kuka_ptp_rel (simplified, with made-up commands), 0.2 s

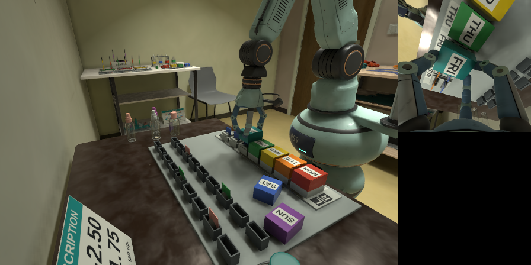R joints -9 13 135 -3 23 -3, 332 56 98, 5 1 -100, 97 25 5, 53, tips 0 -58 147, 17 15 148, -16 16 148. Torso joints 287. Base. Camera 607 656 376, -17 -90 -40, -98 19 -3

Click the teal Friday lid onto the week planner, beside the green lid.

PTP_REL {A1 0.08, A2 1.79, A3 0.18, A4 -0.12, A5 -1.67, A6 0.14}
GRIP(37.8)
